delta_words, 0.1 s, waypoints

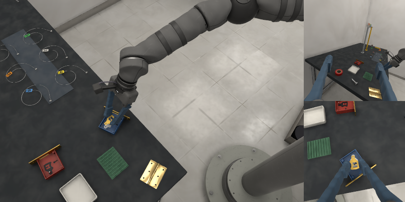R -140 759 358, -36 88 -29, -62 0 79, 25. L 70 525 -46, -93 7 36, 36 1 93, 124. Camera 799, 0 87 49, 100 0 0

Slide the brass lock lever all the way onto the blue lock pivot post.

R left 5 down 4 near 5 tipaway 1 cw 1 tipright 2 close 5 L right 0 tipaway 0
